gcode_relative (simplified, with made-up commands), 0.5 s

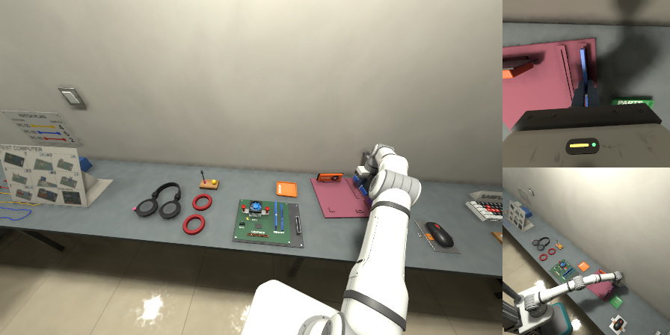R 802 -114 40, 0 0 -100, 42 -91 0, 5. Head 24 43. Camera 0 184 735, 67 30 -68, 41 -91 0

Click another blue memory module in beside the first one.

G91 G1 X-4.3 Y4.4 Z22.2 A0.0 B0.0 C0.0 S0.0
